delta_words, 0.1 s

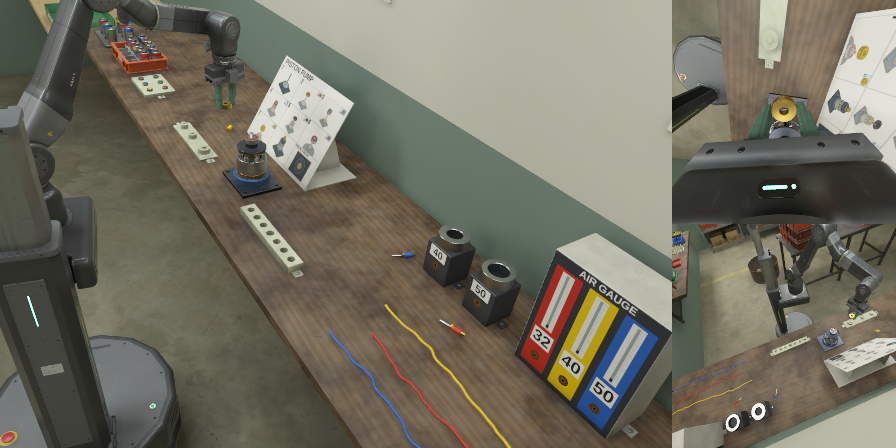R -277 701 1559, -1 100 0, 70 0 71, 35. Base. Camera 911, 5 58 81, 100 -8 0

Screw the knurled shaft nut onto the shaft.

R right 33 up 7 near 39 ccw 6 close 10 B500500500
